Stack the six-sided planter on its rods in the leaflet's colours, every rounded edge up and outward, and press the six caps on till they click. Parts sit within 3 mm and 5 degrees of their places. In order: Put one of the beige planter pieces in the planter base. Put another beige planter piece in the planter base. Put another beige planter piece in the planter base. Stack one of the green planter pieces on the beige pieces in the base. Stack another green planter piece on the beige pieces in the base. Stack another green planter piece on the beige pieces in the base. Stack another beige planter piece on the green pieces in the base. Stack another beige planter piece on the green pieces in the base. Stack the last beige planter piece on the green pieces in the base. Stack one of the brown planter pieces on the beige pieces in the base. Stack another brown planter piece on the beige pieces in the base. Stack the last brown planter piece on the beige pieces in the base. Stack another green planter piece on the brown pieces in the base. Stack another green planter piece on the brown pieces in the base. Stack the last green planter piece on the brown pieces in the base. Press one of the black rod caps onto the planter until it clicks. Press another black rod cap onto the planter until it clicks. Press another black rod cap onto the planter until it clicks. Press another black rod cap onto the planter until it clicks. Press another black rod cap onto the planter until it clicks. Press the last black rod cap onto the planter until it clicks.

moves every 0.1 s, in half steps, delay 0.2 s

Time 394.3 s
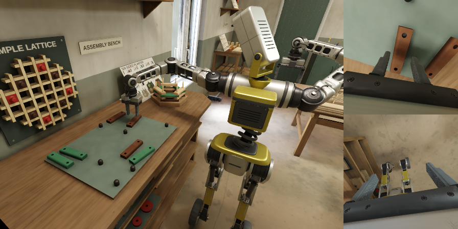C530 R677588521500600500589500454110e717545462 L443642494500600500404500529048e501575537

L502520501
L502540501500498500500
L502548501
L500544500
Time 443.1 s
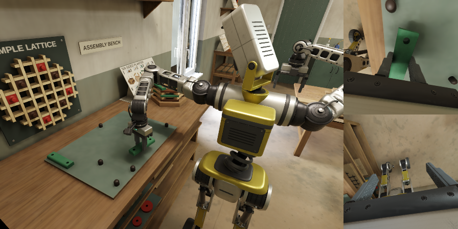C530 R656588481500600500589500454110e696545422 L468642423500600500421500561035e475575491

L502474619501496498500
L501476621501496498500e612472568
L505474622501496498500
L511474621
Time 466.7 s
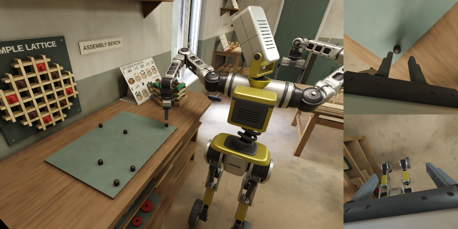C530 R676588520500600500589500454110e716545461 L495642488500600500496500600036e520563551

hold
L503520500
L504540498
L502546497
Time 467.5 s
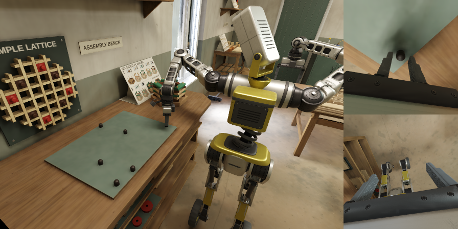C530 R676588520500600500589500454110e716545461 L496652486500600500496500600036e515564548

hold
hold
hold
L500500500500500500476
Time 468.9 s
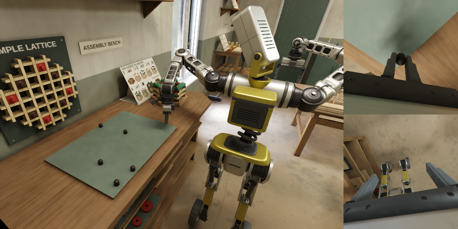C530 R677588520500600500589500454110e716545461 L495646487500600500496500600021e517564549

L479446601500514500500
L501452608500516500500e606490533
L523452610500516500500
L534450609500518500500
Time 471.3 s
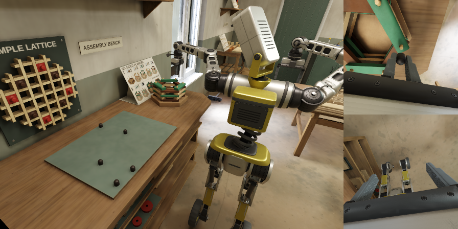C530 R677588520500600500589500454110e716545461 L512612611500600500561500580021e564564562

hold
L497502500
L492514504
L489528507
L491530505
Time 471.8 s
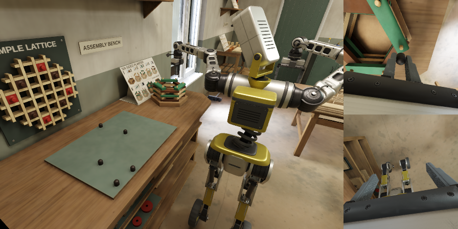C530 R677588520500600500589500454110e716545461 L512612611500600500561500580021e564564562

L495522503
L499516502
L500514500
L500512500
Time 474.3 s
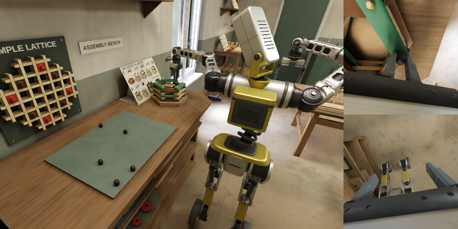C530 R676588520500600500589500454110e716545461 L510622613500600500561500580021e562569563

L500500500
hold
hold
hold
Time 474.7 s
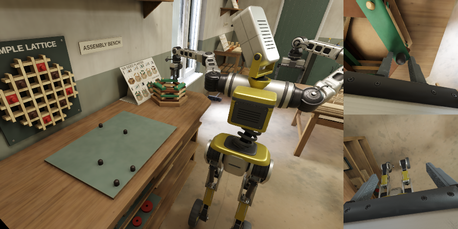C530 R676588520500600500589500454110e716545461 L510622613500600500561500579036e562569563

hold
L498470499
L495442491
L478446454
L459466416500502500500
L448484398
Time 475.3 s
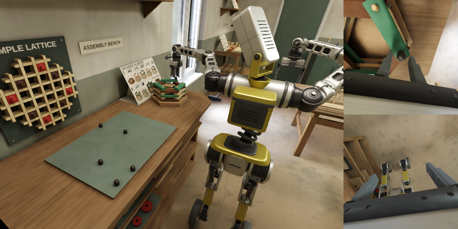C530 R676588520500600500589500454110e716545461 L509615612500600500561500580036e562566562

L446494391500502500500
L444500387
L444502387500502500500
L443502386
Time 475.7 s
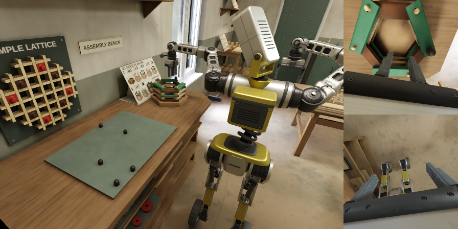C530 R677588520500600500589500454110e716545461 L499611591500600500562500579036e565561561

L444504387497502500500
L443508388497504500500
L444514390
L444520390
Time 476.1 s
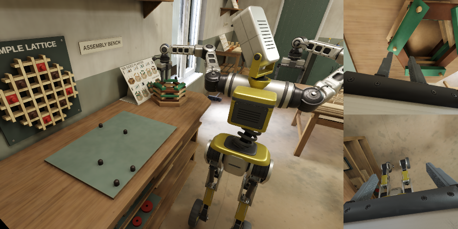C530 R677588520500600500589500454110e716545461 L487611566500600500563500578036e559557560

L446526391499502502500
L448532392
L448536395
L446538394500502500500
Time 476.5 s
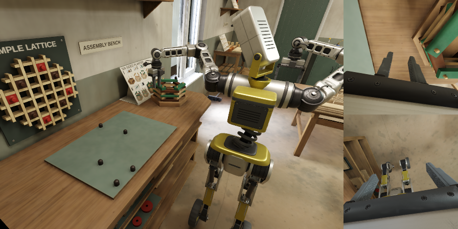C530 R677588520500600500589500454110e716545461 L475615542500600500564500577036e545555558

L446538394
L448538395499502502500
L448538395
L448538395500502500500
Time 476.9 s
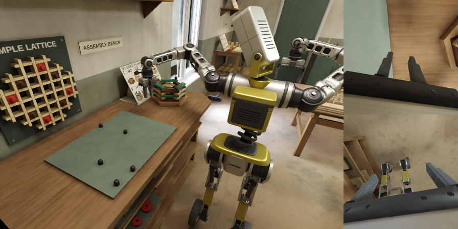C530 R676588520500600500589500454110e716545461 L464623518501600500565499576036e526556552

L446538394
L446538394500502503500
L448536395500502503500
L450536399
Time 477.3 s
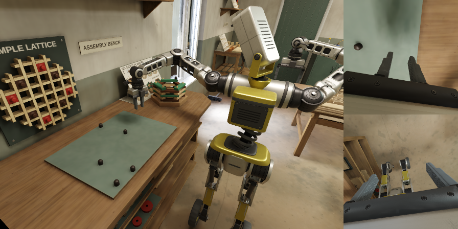C530 R676588520500600500589500454110e716545461 L452632494501600500566499575036e506564540

L452534406499502502500
L463526425
L474518449
L486508476502500501500
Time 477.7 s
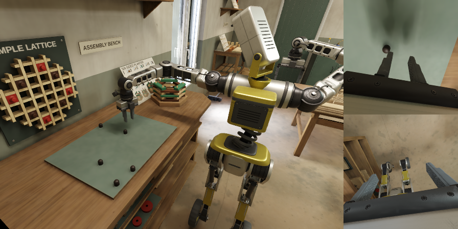C530 R676588520500600500589500454110e716545461 L441640472501600500567500574036e491579523

hold
hold
hold
L500500500
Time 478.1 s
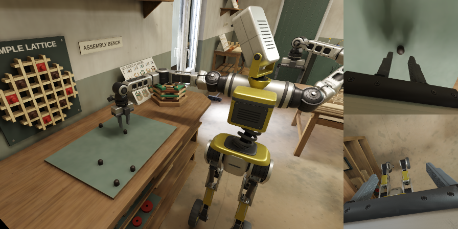C530 R676588520500600500589500454110e716545461 L438643465501600500568499574036e488586516

hold
L500510500
L500530500
L500544500
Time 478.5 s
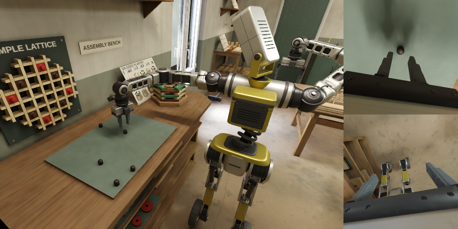C530 R677588520500600500589500454110e716545461 L438643465500600500568500574036e488585516

L500546500
L500538500
L500528500
L500518500
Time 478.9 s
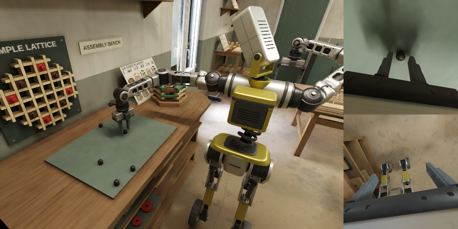C530 R676588520500600500589500454110e716545461 L438652465500600500568499574036e488587516

hold
hold
hold
L500500500499500502477
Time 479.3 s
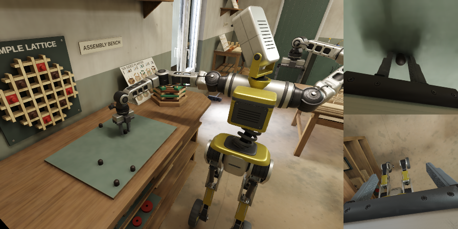C530 R677588520500600500589500454110e716545461 L438655465500600500568500574036e488588515

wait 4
L500500500500500500491
hold
hold
L500472500
L502442504
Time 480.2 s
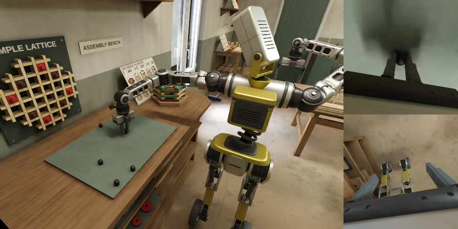C530 R677588520500600500589500454110e716545461 L438655465500600500568500574021e488587516

L509424530
L517422559
L524436585
L530456600498498499500
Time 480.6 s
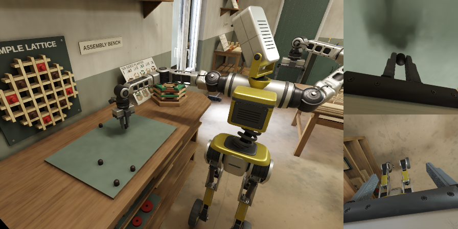C530 R676588520500600500589500454110e716545461 L438644468499600500568501574021e489583519

L534466609
L534468611501496498500e563448565
L533468610
L532470607
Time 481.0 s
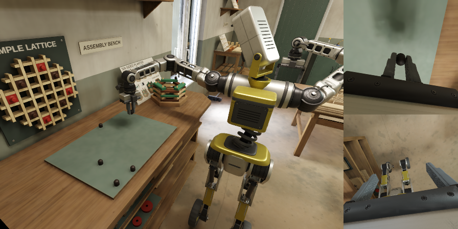C530 R676588520500600500589500454110e716545461 L445633489499600499567501574021e500568535

L534470609501498498500
L533468610500496500500
L533470610
L533470610501498498500
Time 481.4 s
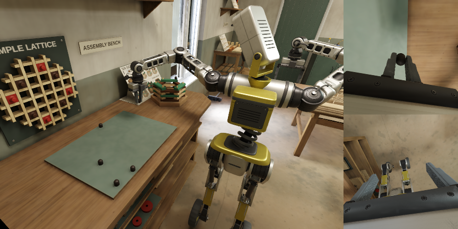C530 R677588520500600500589500454110e716544461 L452626513499600500565501576021e515560547

L533468610501498498500
L533468610501498498500
L533472610500498500500
L533474610500496500500
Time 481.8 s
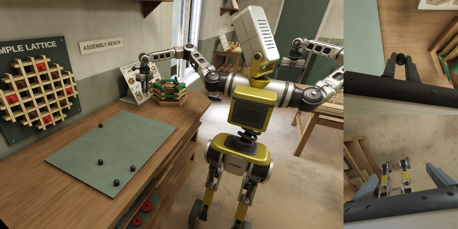C530 R676588520500600500589500454110e716544461 L459619537499600500564501577021e530556554

L533478610
L534484611501498498500
L532490607501498498500
L530494600
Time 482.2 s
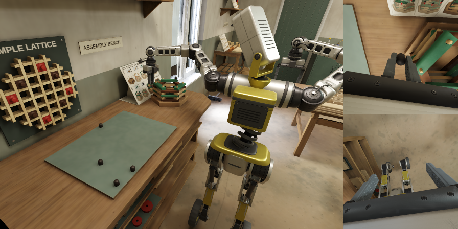C530 R677588520500600500589500454110e716544461 L466614562499600499562501578021e539557557

L522498579502498501500
L516500554
L507500526501498498500
L502500507
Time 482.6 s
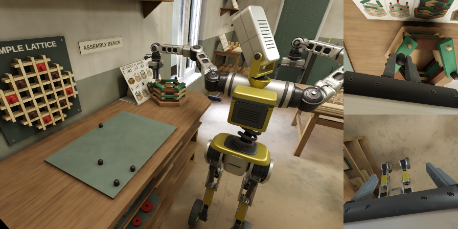C530 R677588520500600500589500454110e717544461 L473612583500600499561501579021e541559559

hold
hold
L493514505
L485528509
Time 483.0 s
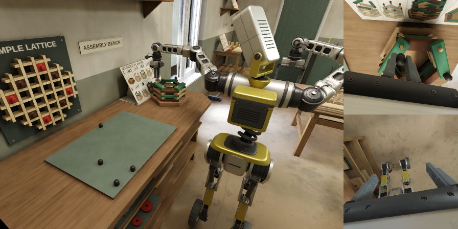C530 R676588520500600500589500454110e717544461 L474612587500600500560500580021e540560559

L487530507
L493522505
L499516502
L500514500
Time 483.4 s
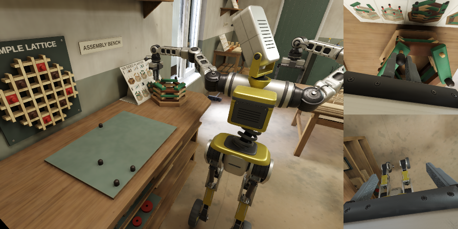C530 R676588520500600500589500454110e717544461 L472617588500600499560500580021e538562559

L500512500
L500510500
L500508500
hold
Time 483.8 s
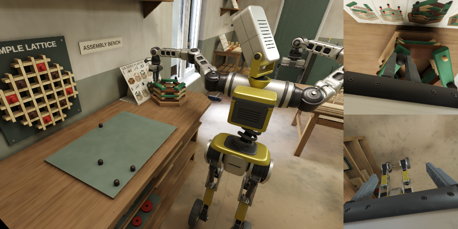C530 R676588520500600500589500454110e717544461 L472620588500600500560500580021e538564559

hold
hold
L500504500
L500512500
L500514500
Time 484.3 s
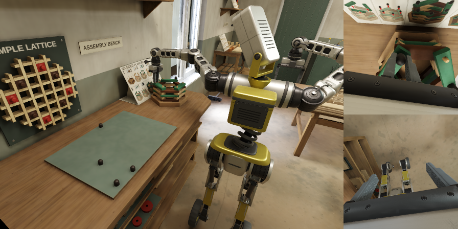C530 R677588520500600500589500454110e717544461 L472621588500600500560500580021e538564559

L500518500
L500518500
hold
hold
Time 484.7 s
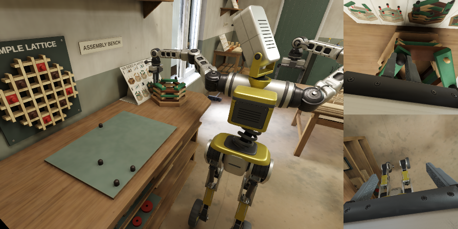C530 R677588520500600500589500454110e717544461 L472622588500600500561500580021e538565559

L500504500
L500496500
L500494500
hold
hold
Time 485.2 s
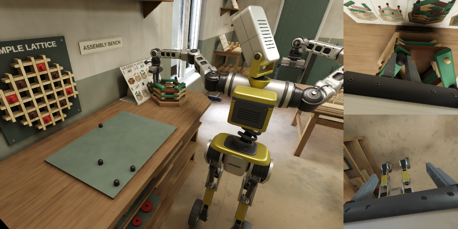C530 R676588520500600500589500454110e717545461 L472622588500600500560500580021e538565559

L500496500500500500515
L500500500
hold
hold
hold
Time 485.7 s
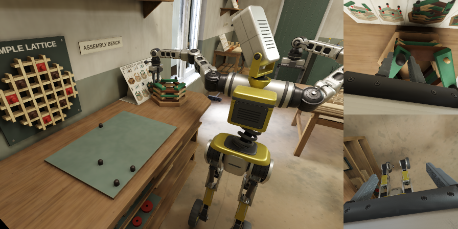C530 R677588520500600500589500454110e716544461 L472622588500600500561500580036e538565559

hold
L500470497
L497442490
L489444453
L480464413500498500500
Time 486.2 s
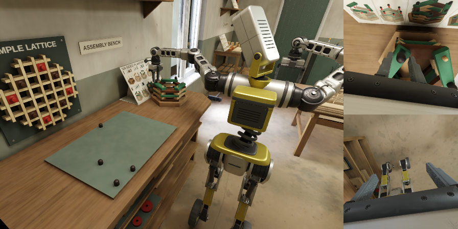C530 R676588520500600500589500454110e717544461 L471618588500600500560500580036e538564559

L476488389500496500500
L473504382
L472514381500496500500
L472520381e473502492
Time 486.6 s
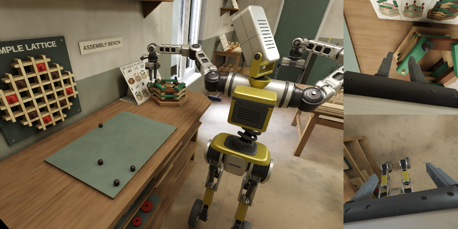C530 R677588520500600500589500454110e717544461 L467611568500600500559500581036e539557557

L473524382497496500500
L473526382497496500500
L473528382500496500500
L473528382500496500500
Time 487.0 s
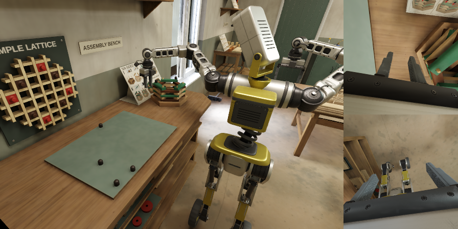C530 R677588520500600500589500454110e716545461 L461616542500600500557500582036e533556555

L473528382
L473526382499496502500
L472526384
L472528384500496500500
